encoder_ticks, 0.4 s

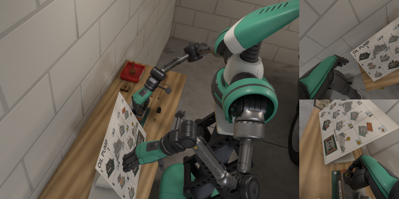R joints 40 41 -61 113 43 -60 17, 422 -35 86, -1 0 -100, 71 71 -1, 2, tips 15 35 124, 17 58 124, 7 44 68, -10 41 60, -21 40 55. L joints 2 57 41 118 66 -101 4, 372 465 342, 0 0 -100, -100 0 0, 96, tips 15 12 123, 21 -106 124, 4 -106 125, -13 -107 122, -28 -104 102. Torso joints 369. Base. Camera 390 1023 1132, 0 -74 -67, -99 -9 11
2502,2511,1358,3332,2537,1360,2245,2,15,35,124,17,58,124,7,44,68,-10,41,60,-21,40,55,2068,2692,2515,3387,2801,896,2092,96,15,12,123,21,-106,124,4,-106,125,-13,-107,122,-28,-104,102,369,0,0,2048

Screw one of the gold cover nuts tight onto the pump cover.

2478,2494,1365,3356,2434,1313,2377,4,16,33,124,16,60,124,7,44,69,-10,41,61,-21,40,56,2068,2692,2516,3387,2801,896,2093,96,15,12,123,21,-106,124,4,-106,125,-13,-107,122,-28,-104,102,369,0,0,2048
